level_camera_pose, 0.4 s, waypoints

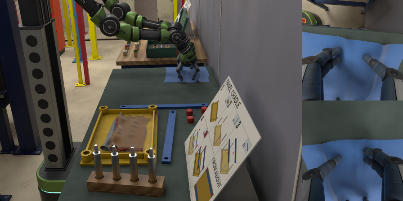R 173 650 1781, -3 100 0, -100 -3 5, 45, tips 0 -31 145, 12 31 147, -12 31 147. L 185 651 1969, -2 100 1, 100 2 -5, 45, tips 0 30 145, 12 -32 147, -12 -31 147. Base. Camera 668, -2 40 92, 100 4 0
R543663695497600500400497505045t500500500i500500500m500500500 L546663742498600501600502495045t500500500i500500500m500500500 B500500500

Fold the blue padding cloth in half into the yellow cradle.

R543664695497600500400497505046t500499500 L546664742496600500600504495048t500504501i500499500
